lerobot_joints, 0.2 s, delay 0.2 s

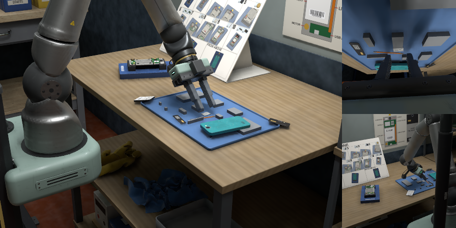R joints 11 17 15 131 -62 53 -43, 422 -127 33, 5 -65 -76, 100 8 0, 32. Torso joints 381. Camera -277 -1045 531, 49 77 -42, 84 -54 0
{"j1.pos": 10.6, "j2.pos": 17.3, "j3.pos": 14.9, "j4.pos": 130.6, "j5.pos": -62.1, "j6.pos": 53.4, "j7.pos": -42.6, "grip.pos": 29, "t1.pos": 381.4}

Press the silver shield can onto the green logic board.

{"j1.pos": 10.5, "j2.pos": 18.9, "j3.pos": 14.2, "j4.pos": 131.0, "j5.pos": -64.0, "j6.pos": 52.3, "j7.pos": -40.4, "grip.pos": 29, "t1.pos": 381.4}
